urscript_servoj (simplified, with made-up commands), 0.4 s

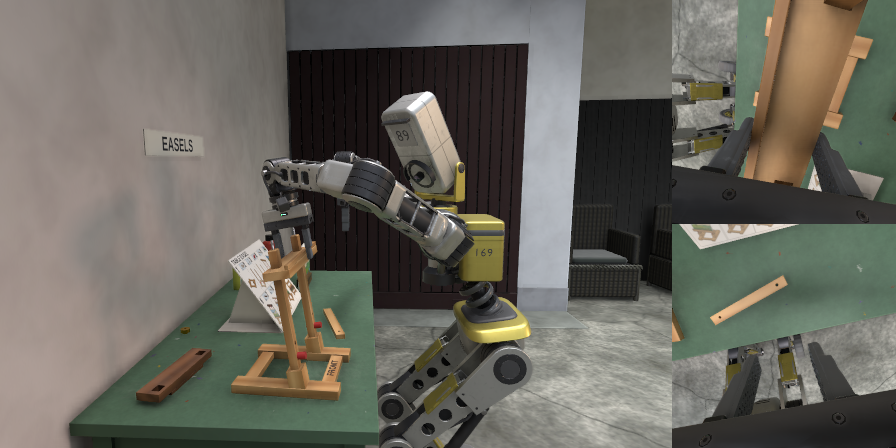R joints 128 49 -92 120 125 -100 74, 310 -168 984, 0 0 -100, 0 -100 0, 50. L joints 129 41 -113 92 125 -102 -48, 413 214 968, -18 2 -98, 98 -9 -18, 58. Torso joints 249. Base. Camera 240 1257 1198, 7 -99 -14, -100 -7 -1
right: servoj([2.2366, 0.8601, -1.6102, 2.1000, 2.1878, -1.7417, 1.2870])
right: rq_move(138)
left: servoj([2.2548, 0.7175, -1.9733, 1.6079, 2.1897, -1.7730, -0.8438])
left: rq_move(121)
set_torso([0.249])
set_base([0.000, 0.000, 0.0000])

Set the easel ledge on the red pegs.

right: servoj([2.2377, 0.8606, -1.6095, 2.0996, 2.1889, -1.7429, 1.2868])
left: servoj([2.1419, 0.7940, -2.0062, 1.7817, 2.0766, -1.6198, -0.7786])
left: rq_move(144)
set_base([0.000, 0.000, -0.0001])
